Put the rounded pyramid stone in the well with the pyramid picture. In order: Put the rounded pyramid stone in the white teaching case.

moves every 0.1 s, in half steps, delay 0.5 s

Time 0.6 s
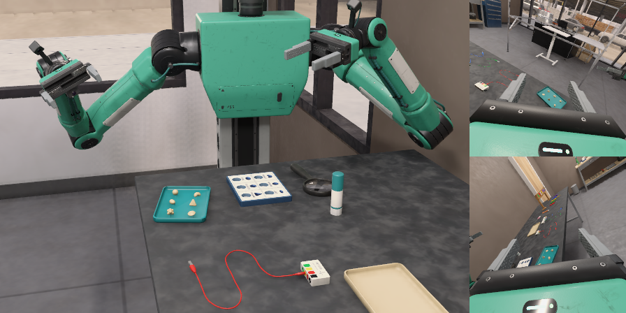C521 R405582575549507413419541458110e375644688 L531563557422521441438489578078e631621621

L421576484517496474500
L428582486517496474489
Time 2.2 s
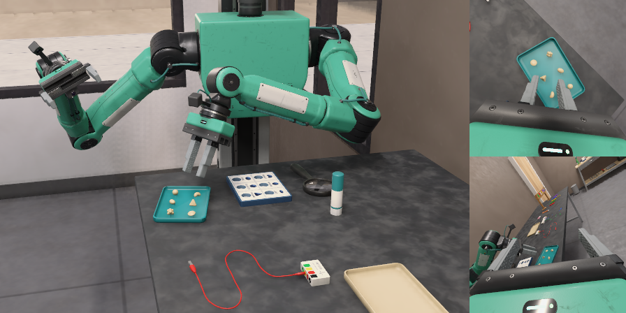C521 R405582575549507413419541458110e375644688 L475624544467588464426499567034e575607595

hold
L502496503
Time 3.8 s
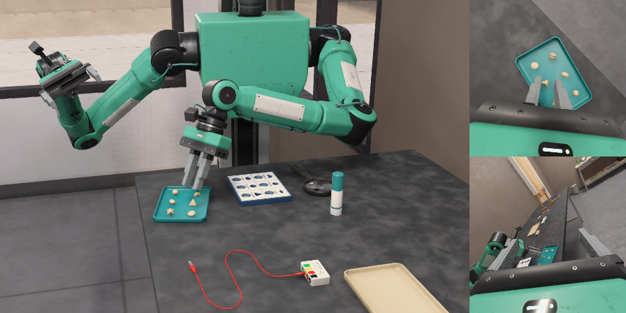C521 R405582575549507413419541458110e375644688 L474632541470588465424500565024e573609596

hold
hold
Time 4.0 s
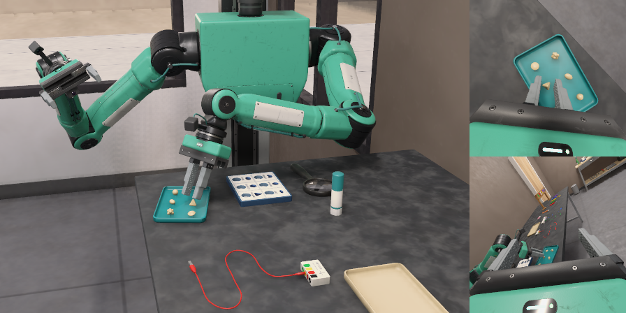C521 R405582575549507413419541458110e375644688 L474637540470588465424500565024e573611596

hold
L501498502498498501496
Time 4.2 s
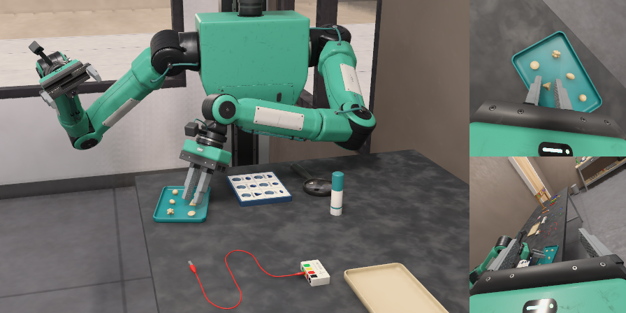C521 R405582575549507413419541458110e375644688 L474639540470588465424500565024e573612597

L501500502500498503488
hold
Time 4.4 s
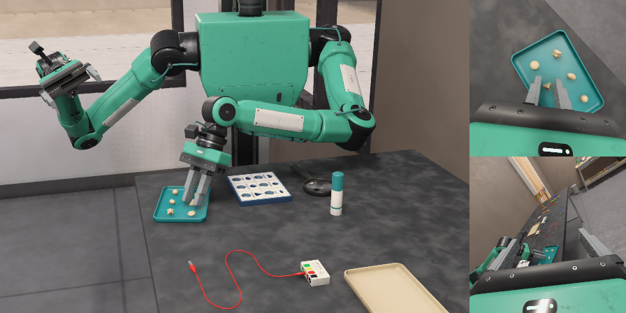C521 R405582575549507413419541458110e375644688 L474640540470588464424500565024e573613597

L502498503500500500500
hold
L502494503
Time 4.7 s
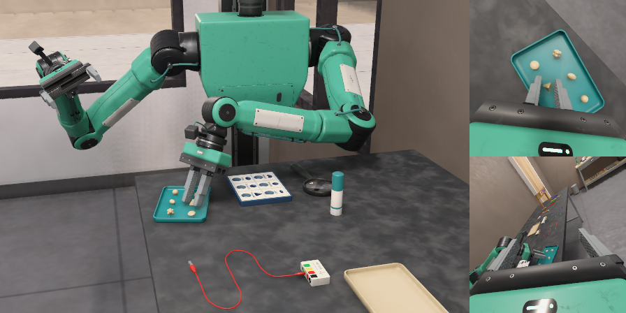C521 R405582575549507413419541458110e375644688 L474640540470588464424500565024e573613597

L505482503
L512468503500498500497
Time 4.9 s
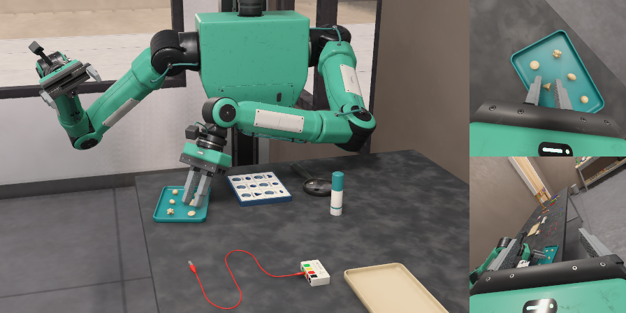C521 R405582575549507413419541458110e375644688 L474641540469588464424499564024e573613597

L536458510500494500500
L564456516502490499500
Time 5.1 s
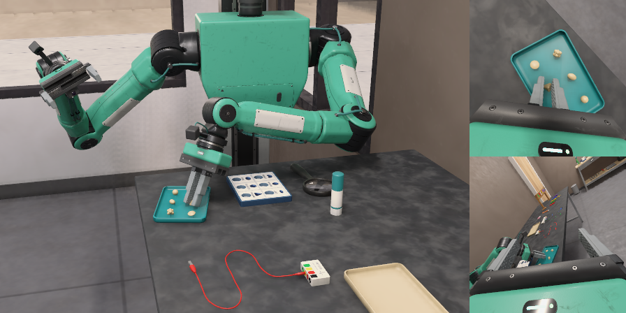C521 R405582575549507413419541458110e375644688 L474641540469588464424500565014e573613597

L591466522502486499500e568502505
L605482526502484499500e580514513
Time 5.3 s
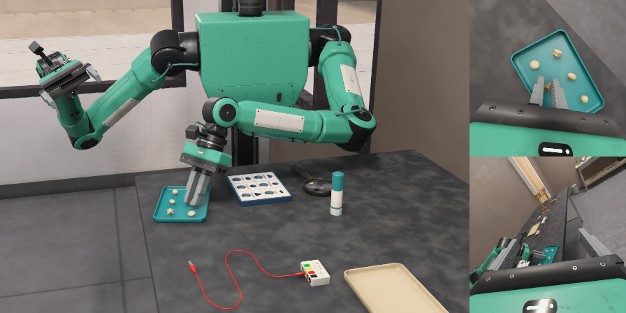C521 R405582575549507413419541458110e375644688 L474640540469588464424500565014e573613597

L600504526503486498500e577522520
L585516520503488498500
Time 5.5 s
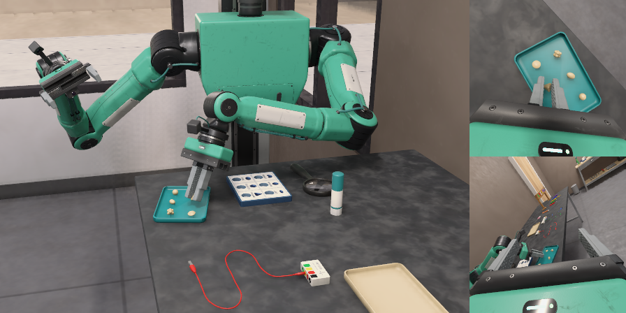C521 R405582575549507413419541458110e375644688 L475636540470588464423500564014e574612597

L557524514502492499500
L530522509
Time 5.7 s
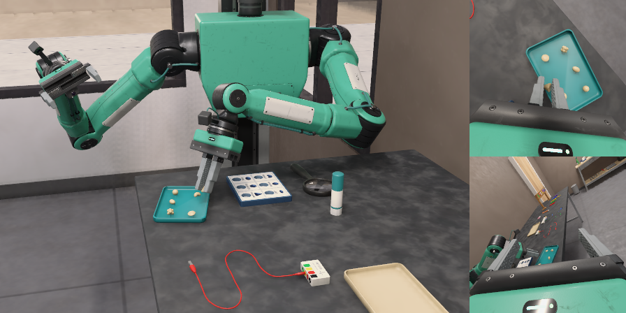C521 R405582575549507413419541457110e375644688 L481633542471588463421500561014e579611596

L512514506
L505504503
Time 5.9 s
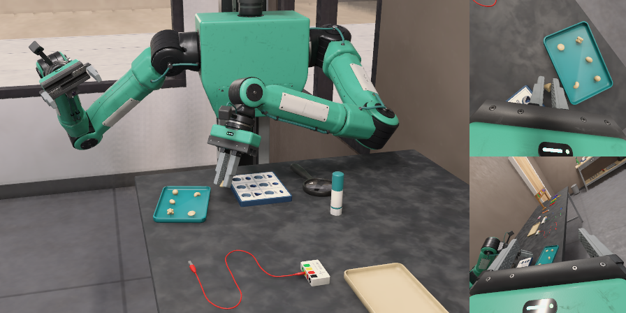C521 R405582575549507413419541457110e375644688 L494631545474589461417500556014e587612598

hold
hold
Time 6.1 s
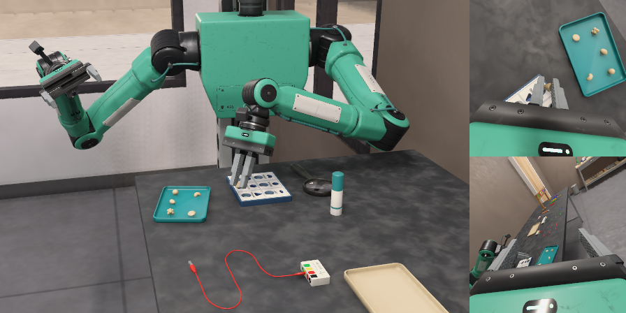C521 R405582575549507413419540457110e375644688 L502633547476589461415500552014e595614600

L502502503
L504508502
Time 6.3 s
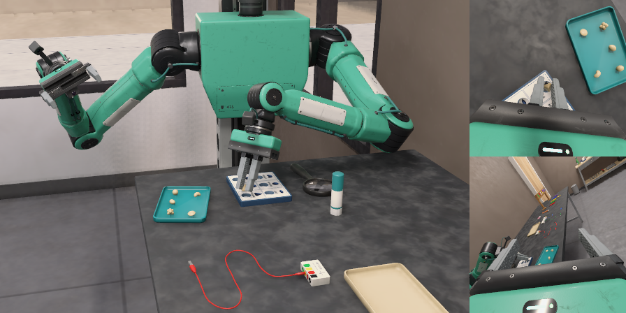C521 R405582575549507413419541457110e375644688 L504636547476589461415500552014e598616602

L504510502
L501506502
L501502502
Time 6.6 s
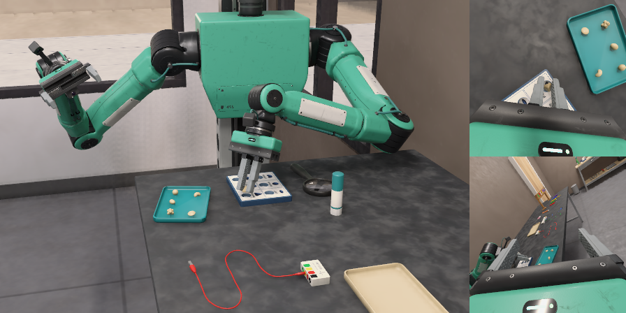C521 R405582575549507413419541458110e375644688 L504636547476589461415500552014e599616602

L501500502
L502500503
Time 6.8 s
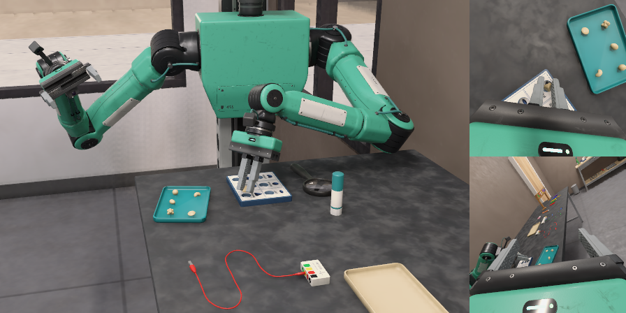C521 R405582575549507413419541457110e375644688 L504636547476589461415500552014e599617602

hold
hold
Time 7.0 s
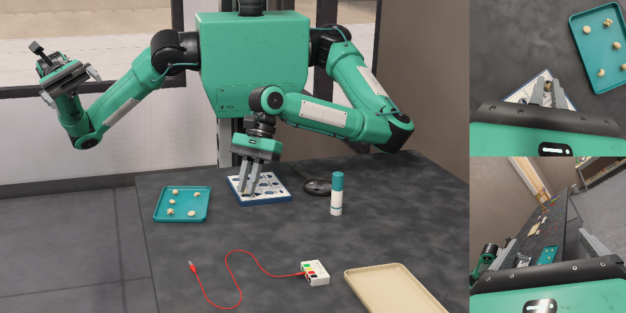C521 R405582575549507413419541457110e375644688 L505637547476589461415500552014e599617602

L501498502
L501498502501500502507
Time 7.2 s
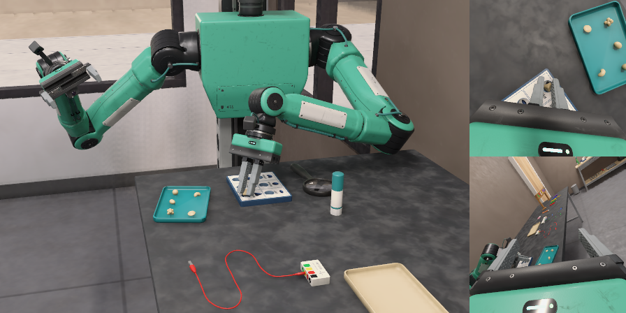C521 R405582575549507413419541458110e375644688 L504638547476589461415500552014e599617602

hold
L501496502500500500500
